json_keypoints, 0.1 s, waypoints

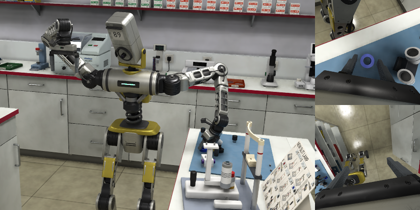R 301 -269 483, 0 0 -100, 0 -100 0, 110. L -12 414 37, -30 -40 -87, -80 60 0, 57. Base. Camera 2003 475 846, -95 -16 -28, -18 98 4
{"right": {"points": [300.6, -269.1, 602.9, 300.7, -203.9, 483.0, 300.7, -333.9, 482.8]}, "left": {"points": [23.9, 462.0, 140.4, -42.6, 436.5, 36.4, 19.5, 390.5, 36.6]}, "base": [0.0, 0.0, 0.000]}

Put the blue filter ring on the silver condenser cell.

{"right": {"points": [300.7, -269.0, 602.8, 300.8, -203.9, 482.9, 300.7, -333.9, 482.7]}, "left": {"points": [24.8, 460.8, 129.4, -42.4, 436.8, 25.4, 19.2, 390.3, 25.0]}, "base": [-0.1, -0.1, 0.000]}
